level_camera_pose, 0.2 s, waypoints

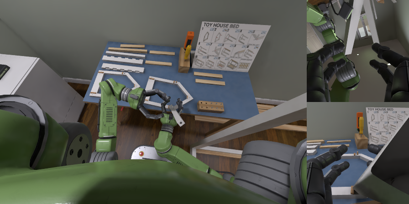R 112 617 307, 26 0 97, 97 -1 -26, 36, tips 19 -26 146, 18 26 147, -18 26 147, -18 -26 146. L 41 459 200, 93 0 -36, 33 -36 87, 49, tips 18 33 147, 18 -33 147, -18 -33 147, -18 33 147. Base. Camera 736, 0 90 44, 100 0 0
R528654327526500597597499474036t500500500i500500500m500500500r500500500 L510615300593500464533464587049t500500500i500500500m500500500r500500500 B500500500

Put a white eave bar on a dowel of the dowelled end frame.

R528654327526500597597498474036i500499499m500501500 L513615296590514459543455578050t500501500r500501500
